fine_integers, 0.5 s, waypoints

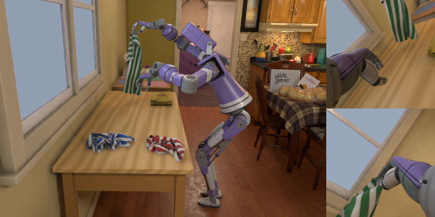R 696 -31 1378, 68 18 -71, 68 19 70, 0, tips 15 41 123, 21 55 125, 4 56 125, -13 50 122. L 527 258 1004, 20 -7 -98, -92 34 -21, 35, tips 15 -22 124, 21 -71 125, 4 -72 126, -13 -73 122. Base. Camera -37 2046 1450, 22 -93 -30, -97 -23 2
69559,-3079,137826,15422,20177,8268,0,1549,4095,12314,2102,5512,12519,411,5588,12498,-1253,5040,12184,52729,25770,100394,-17196,24653,-2602,3459,1501,-2191,12449,2104,-7146,12540,392,-7154,12555,-1292,-7279,12191,0,0,0

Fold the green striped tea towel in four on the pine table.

69555,-3030,137842,15419,20174,8262,0,1697,5418,11791,2046,4583,12121,454,5226,12290,-1253,5032,12185,52730,25809,100376,-17198,24656,-2604,3487,1512,-2167,12451,2100,-7104,12537,396,-7113,12550,-1288,-7241,12187,-2079,8254,1012
